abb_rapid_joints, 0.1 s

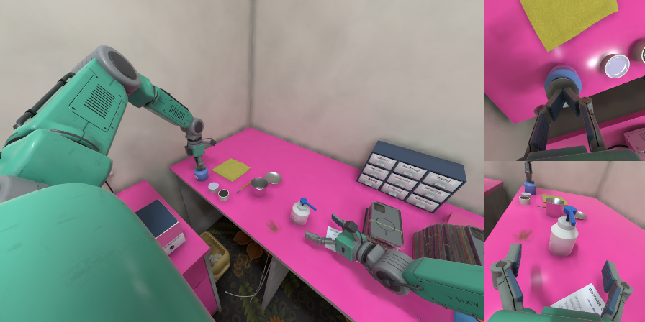R joints 89 0 35 76 97 -34 6, 549 109 65, 26 90 -34, 96 -28 0, 116. L joints 123 56 3 76 -45 -43 -25, 448 674 77, 0 0 -100, -19 -98 0, 0. Torso joints 348. Base. Head 43 36. Camera 106 63 606, 58 55 -60, 69 -73 0
T_ROB_R: MoveAbsJ [88.6,0.1,35.1,75.9,97.1,-33.6,6.2], vmax, fine, tool0;
T_ROB_R: g_MoveTo 116.0;
T_ROB_L: MoveAbsJ [123.2,56.0,2.6,76.4,-45.1,-43.5,-25.4], vmax, fine, tool0;
T_ROB_L: g_MoveTo 0.0;
Set_torso [347.6];
Set_base [0.0,0.0,0.0];
Set_head [43.5,36.4];

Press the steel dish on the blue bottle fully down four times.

T_ROB_R: MoveAbsJ [88.5,-0.2,35.0,75.4,96.9,-33.5,6.8], vmax, fine, tool0;
T_ROB_L: MoveAbsJ [120.5,56.1,4.0,75.1,-44.4,-43.0,-26.2], vmax, fine, tool0;
T_ROB_L: g_MoveTo 0.3;
